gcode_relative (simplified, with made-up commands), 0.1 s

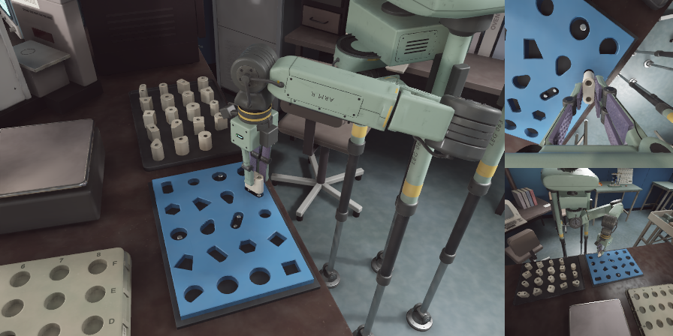R 539 144 72, 0 -1 -100, -86 -50 0, 18. Base. Camera 753 801 659, -23 -73 -64, -95 31 0

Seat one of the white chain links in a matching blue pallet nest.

G91 G1 X0.0 Y0.1 Z-0.5 A0.0 B0.0 C0.0 S10.6
